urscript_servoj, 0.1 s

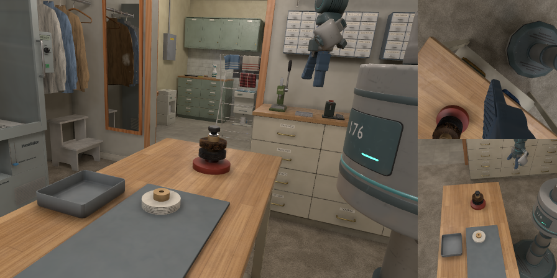R joints 87 31 120 0 28 -87, 57 -459 1154, 0 0 -100, 0 100 0, 90. Torso joints 464. Base. Camera 486 474 1202, -9 -96 -26, -100 7 7
servoj([1.5123, 0.5478, 2.1023, -0.0023, 0.4909, -1.5104])
rq_move(0)
set_torso([0.464])
set_base([0.000, 0.000, 0.0000])

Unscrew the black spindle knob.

servoj([1.4993, 0.5525, 2.0978, -0.0030, 0.4919, -1.4272])
rq_move(85)
